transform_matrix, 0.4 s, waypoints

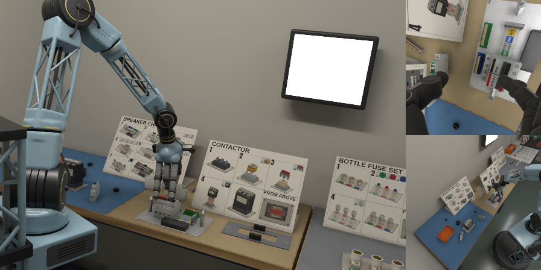R 622 41 148, 34 5 -94, -82 -47 -33, 84, tips 0 -55 176, 30 124 158, 0 52 178, -30 123 159. Base. Camera -426 -976 680, 74 63 -23, 66 -74 11
matrix: 0.456 -0.821 0.344 0.622 -0.882 -0.468 0.053 0.041 0.118 -0.328 -0.937 0.148; gripper: 0.084; thumb: 0.000 -0.055 0.176; index: 0.030 0.124 0.158; middle: 0.000 0.052 0.178; ring: -0.030 0.123 0.159
base: 0.000 0.000 0.000

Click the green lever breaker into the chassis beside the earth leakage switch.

matrix: 0.831 -0.413 0.372 0.635 -0.463 -0.885 0.052 0.050 0.308 -0.216 -0.927 0.151; index: 0.030 0.126 0.156; ring: -0.030 0.125 0.157
